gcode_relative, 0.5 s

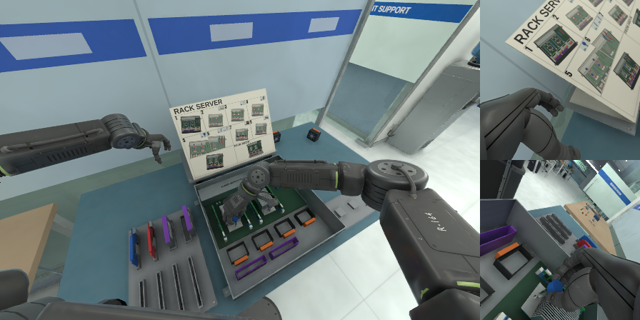R 373 44 93, 1 2 -100, -59 81 1, 14, tips 13 25 105, 20 52 105, 6 51 105, -9 37 47, -18 35 43. L 546 331 216, 0 0 -100, -100 -1 0, 58, tips 13 -4 105, 20 -75 105, 6 -74 105, -8 -34 56, -18 -33 50. Base. Camera 134 8 639, 69 5 -72, 8 -100 0

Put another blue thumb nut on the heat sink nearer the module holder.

T1 G91 G1 X0.7 Y0.6 Z-4.6 A-0.6 B1.0 C0.0 S0.0
T2 G91 G1 X0.0 Y0.0 Z0.0 A0.0 B0.0 C0.0 S57.9
